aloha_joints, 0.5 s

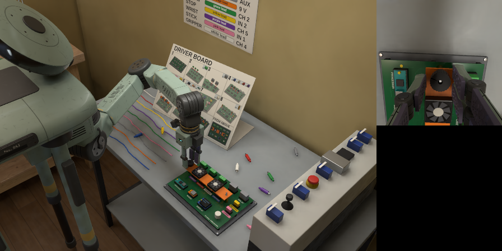R joints -24 100 68 127 69 101 161, 490 -230 81, 0 0 -100, 100 3 0, 33. Torso joints 616. Base. Camera -126 -913 995, 51 58 -63, 74 -67 0
[-0.426, 1.741, 1.195, 2.225, 1.202, 1.759, 2.813, 0.27, 0.616, 0.000, 0.000, 0.000]

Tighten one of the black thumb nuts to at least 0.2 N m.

[-0.468, 1.861, 1.241, 2.220, 1.140, 1.649, 2.160, 0.27, 0.615, 0.000, 0.000, 0.000]
